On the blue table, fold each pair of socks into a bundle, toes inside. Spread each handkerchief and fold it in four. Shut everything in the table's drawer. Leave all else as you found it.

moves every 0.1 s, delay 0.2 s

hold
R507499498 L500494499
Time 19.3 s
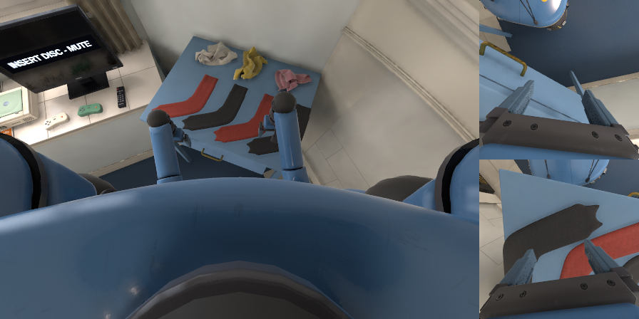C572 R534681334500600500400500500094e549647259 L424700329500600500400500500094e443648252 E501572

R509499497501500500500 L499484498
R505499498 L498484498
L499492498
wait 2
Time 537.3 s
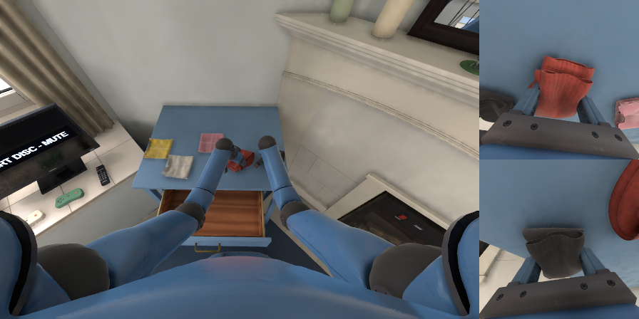C557 R541702380524593529418504557067e543642285 L496702377525592529418504556067e458641284 E500556

hold
R500504501 L500503500
hold
R500503500500500501490 L500503500499500500491
hold
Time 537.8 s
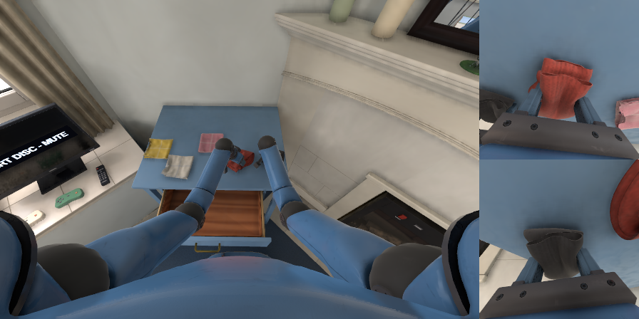C557 R541702380525593528418505556058e543642285 L496702377525592529418504556057e458642284 E500556

R500504501 L499503501500500501500
hold
R500504500500500500492 L499502501500500500490
hold
L499503501500500501500
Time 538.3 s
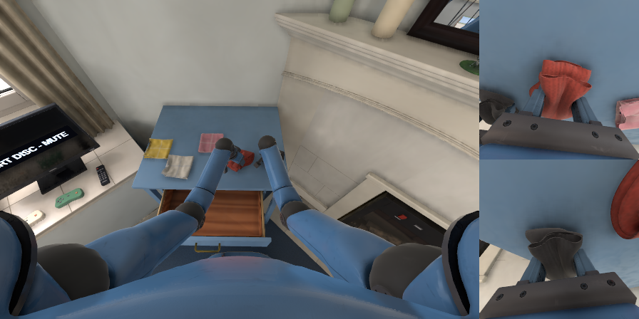C557 R541702380525593528418505557042e543642286 L497702377525592529418505556042e458641284 E500556

hold
hold
hold
R500504501500500501500
hold
hold
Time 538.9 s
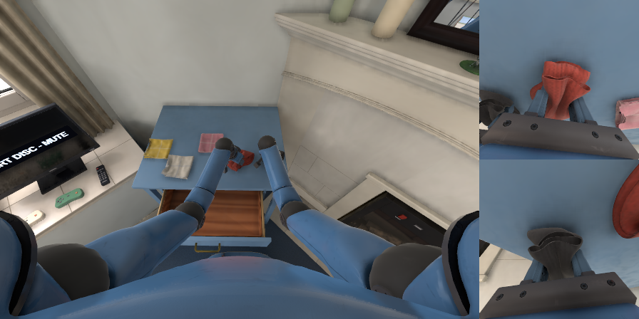C557 R541702380525593528418505557041e543642286 L496702377525592529418505556039e458641284 E500556

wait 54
R499504500500500501490 L500503500500500500493
hold
hold
hold
hold
R500505500
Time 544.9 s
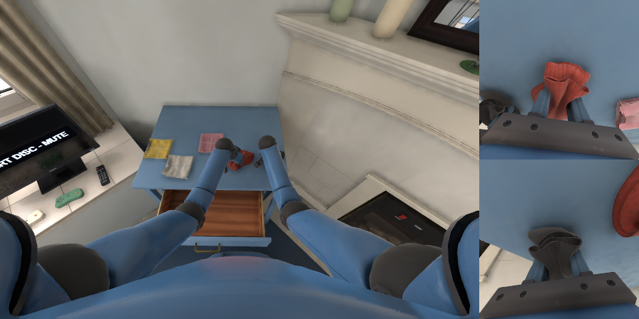C557 R541702380525593528418504557031e543642286 L497702377525592529418505557033e458641284 E500556

R500505500500500500493 L499503500500500501490
hold
hold
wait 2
L499503501499500500496
L499503501499500500509
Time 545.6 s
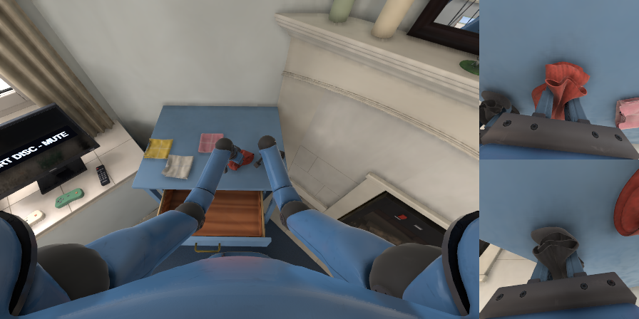C557 R541702380525593529418505557026e543642286 L497702377525592529418505557025e458641284 E500556

L499504500500500501500
hold
hold
R500501501500500500500 L500501501500500500500
hold
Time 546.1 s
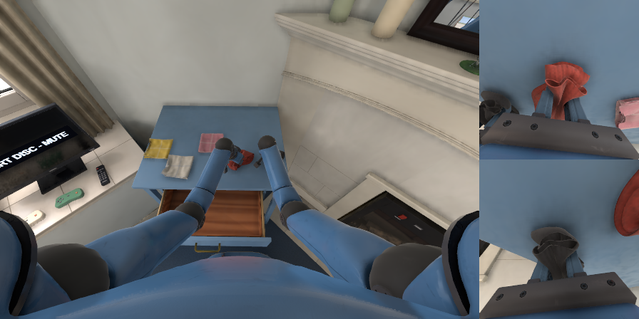C557 R541702380525593529418505557026e543642286 L496702377525592529418504557025e458641284 E500556

hold
hold
hold
hold
hold
hold
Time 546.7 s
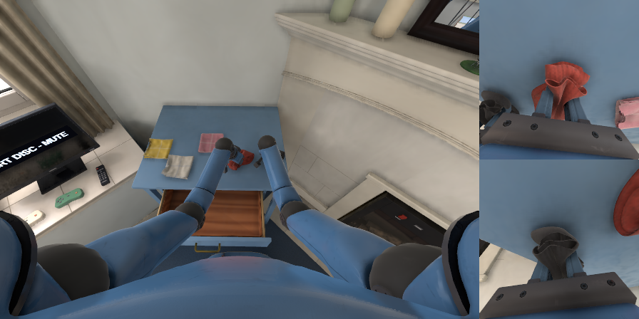C557 R541702380525592529418505557025e543642285 L496702377525592529418504557025e458641284 E500556

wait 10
R500501500500500500493 L500501500500500500493
hold
R500501500500500500493
L500501500500500500504
L500501500500500500506
hold
hold
hold
hold
hold
hold
hold
hold
R500498500 L499498500499500501500
R500494499500500501500 L499494499
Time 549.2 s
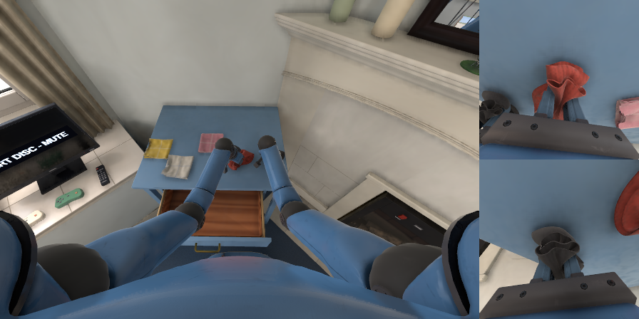C557 R541702380525592529418505557020e543642285 L497702377525592529418505557021e458641283 E500556

R499490499 L499490499500500501500
R498487498500500501500 L499487497
R497484495501500502500 L498483496501500502500
R496482493502500502500 L496482494501500503500
R495483493501500502500 L495483493501500502500
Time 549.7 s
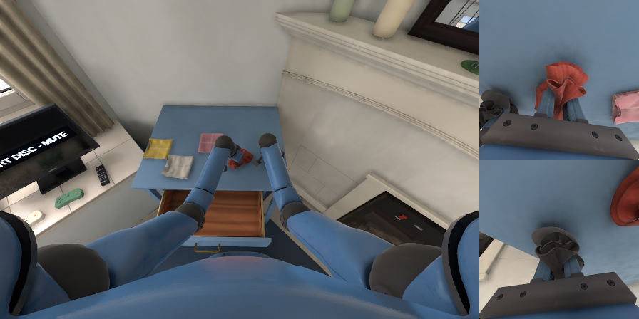C557 R541697379524593529418503557020e543642284 L496697375524593529418504556021e458642282 E500556

R496485494501500502500 L495486494501500501500
R498492497 L497492497501500501500
R499498499
hold
hold
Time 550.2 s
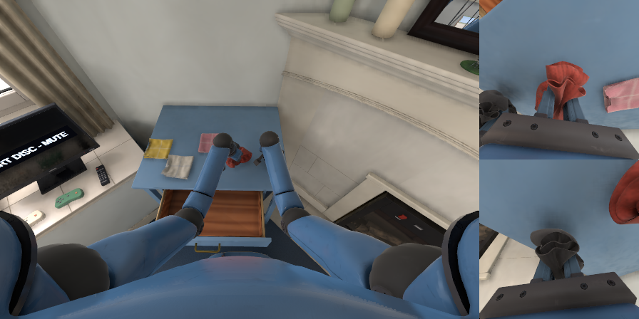C557 R539690376521593531418500557020e544644280 L494690373521593531417500556021e457644280 E500556

hold
hold
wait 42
R491499493499498500500 L491499493500498500500
R481498486499495501500 L482498487499496500500
R474497480499493501500 L476497482498494501500
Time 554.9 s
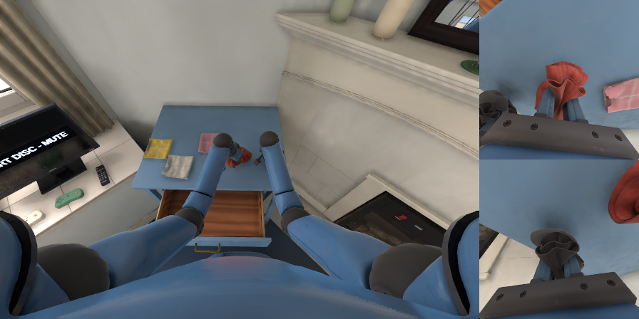C557 R539690376521593531418500557020e544644280 L494690373521593531417500556021e457644279 E500556

R471496478499493501500 L473497479498493501500
R467497476498492501500 L470497477498492501500
R465497474498491501500 L468497477498491501500
R464497472498491501500 L466497476498490501500
R464497471497491501500 L466497474498490501500
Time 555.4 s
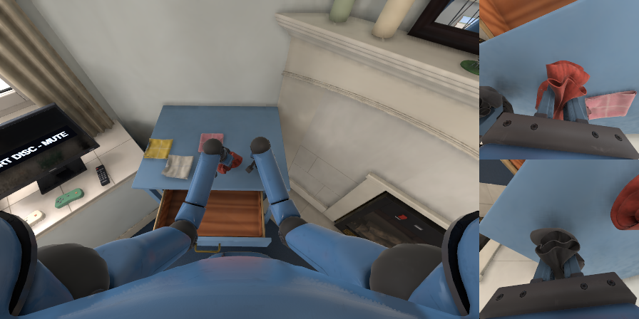C557 R525689366516594531411500546020e541647273 L481689363516594530412500547021e452649269 E500556

R464497471497490501500 L466497472498490501500
R465498471497490501500 L467498472497490501500
R468498471498490501500 L470499473497490502500
R471499471498490501500 L472499474497490502500
R473501471497491501500 L474500472498491501500
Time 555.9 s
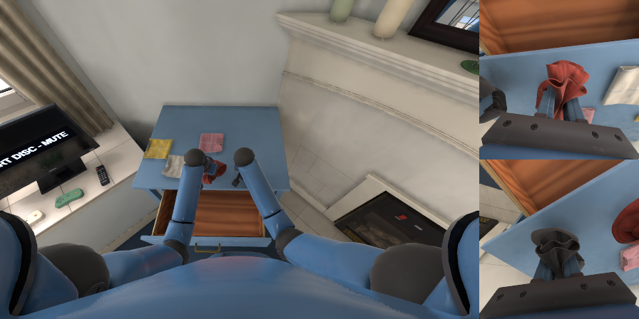C557 R506688350509595529404500529020e538649265 L463688349510595529404501530021e447653255 E500556

R475501469497493501500 L476502469498493500500
R476502466498494501500 L478503466498494500500
R476503464498494500500 L478504464498494501500
R479505464498494500500 L480505464498494501500
R481506466498494501500 L482506466497494500500
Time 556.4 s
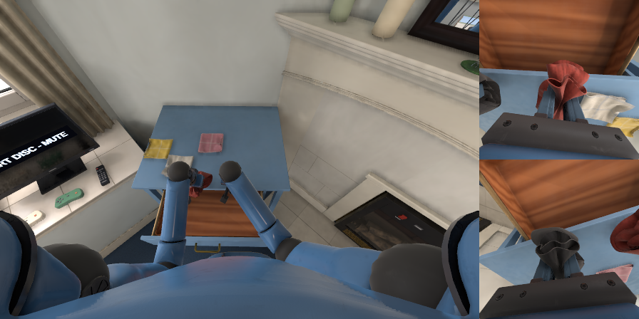C557 R491688333504597526401500514020e538651257 L449688332505596526401501515020e445654240 E500556

R485507470497493501500 L486506470497493500500
R489508475497493500500 L489508475497493501500
R493511482498495500500 L494511482498494501500
R497515488499497500500 L498515488499496500500
R499520493499498501500 L499521492
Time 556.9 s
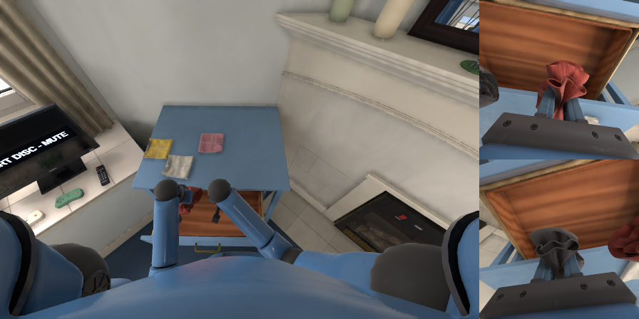C557 R482691315501598522400500502020e540653251 L440692315501598522400500503020e446653225 E500556

R500525494 L499525494
R501525495 L500525495
R500521496500500500500 L501521496
R500512498 L500512498
hold
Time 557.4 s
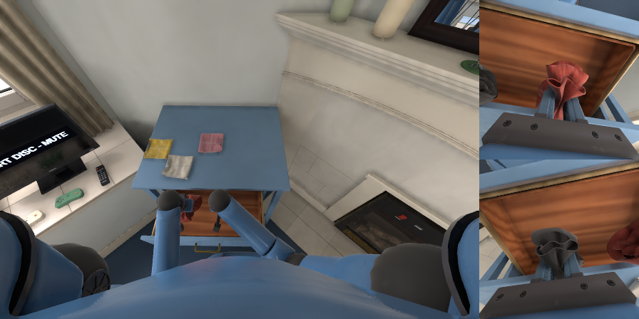C557 R481703311499598521400500499019e542653248 L439703310500598521400500500020e446652219 E500556

hold
hold
hold
R500500499
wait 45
R500501500 L500501500
R500509501 L500509501
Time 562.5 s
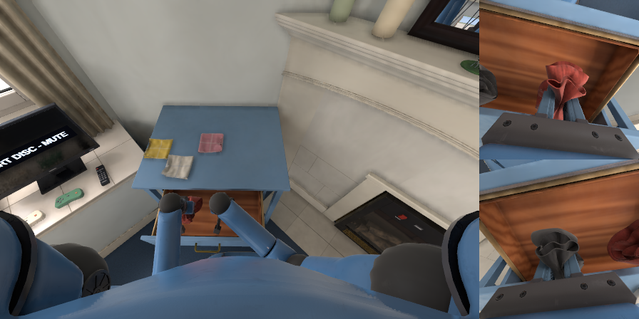C557 R481706310500598521400500499019e543653247 L439706310500598521400500500020e447652218 E500556

R500518502501500500500 L501517502501499501500
R500523503 L501523503
R500526504501500500500 L500526504501499500500
R500524506503500500500 L500524507502499500500
R500521509504500500500 L500520510504500500500
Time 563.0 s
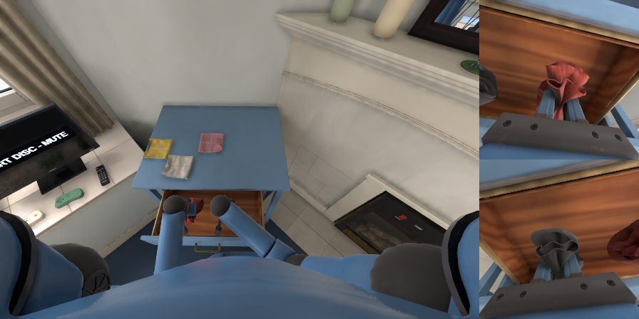C557 R481715311500598522400500499019e543653248 L439715311499598522400499499020e446652218 E500556

R500517515505500500500 L500517515505500500500
R500515520506500500500 L500516519506500500500
R500514522506499500500 L500514522506500500500
R500514523506499500500 L500513523506500500500
R500512522507500500500 L500512521508500500500
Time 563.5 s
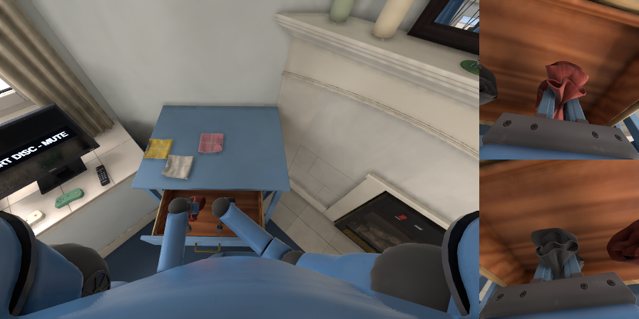C557 R481725319500595530400500499019e540653250 L439725319499596530400500499020e446653223 E500556

R500511520509500500500 L500512519509500500500
R500510519510500501500 L500511517510499500500
R500510517510500501500 L500509516510499500500
R500509516510500500500 L500508515510500500500
R500507515510500500500 L500507514510500500500
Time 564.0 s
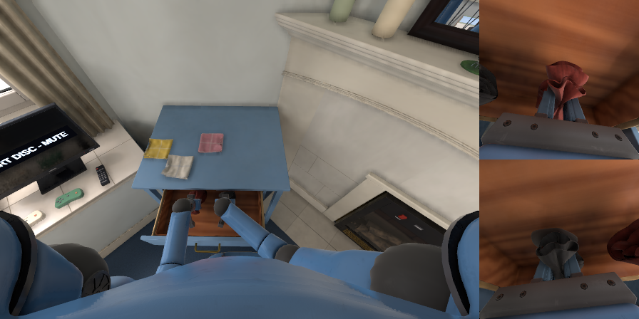C557 R481732330499590544400500499019e537652254 L439732330499590544400500498020e445653228 E500556

R500506513509500500500 L500506512509500500500
R500504510507500500500 L500504510506500500500
R500502506 L500502506503500500500
R500500502
hold
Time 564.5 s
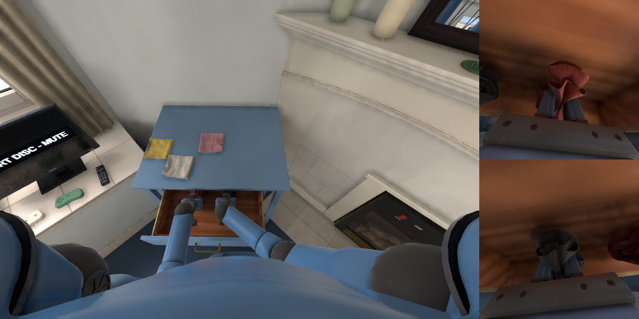C557 R481736337499582557400500499019e534651256 L439736336499582557400500499020e445654230 E500556

hold
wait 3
R500502500 L500502500
R500504500 L500504501
R500504501 L500504501
R500504501 L500504501
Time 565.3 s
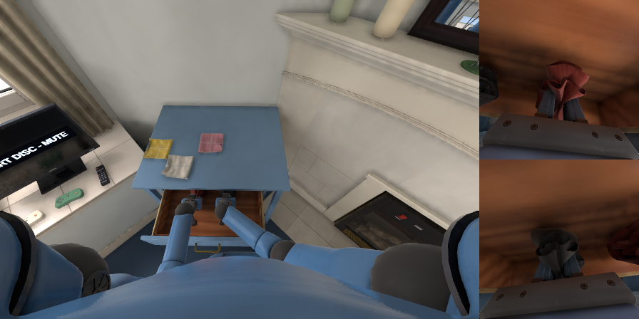C557 R481737337499582557400500499019e533650257 L439736337499582557400500499020e445654231 E500556

R500504501 L500504501
R500504501 L500504501
R500504501 L500504501
R500504502 L500504501
R500504501 L500504501
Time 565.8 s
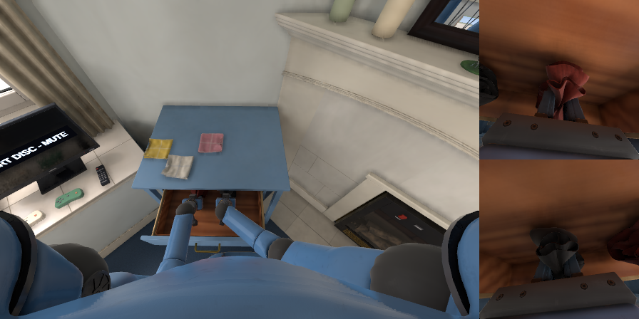C557 R481739338499582557400500499019e532650258 L439739337499582557400500499020e445654233 E500556

R500504501 L500504501
R500504501 L500504501
R500504501 L500504501
R500504501 L500504501
R500504501 L500504501
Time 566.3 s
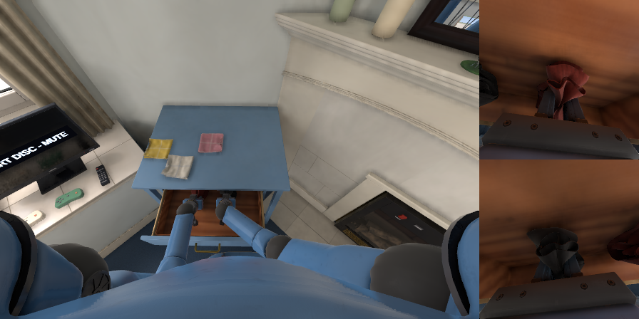C557 R481741339499582557400500499019e530649260 L439741338499582557400500499020e445654235 E500556

R501505501 L500504501
R501505501 L500504501
R500505501 L500505501
R500500500 L500499500
hold
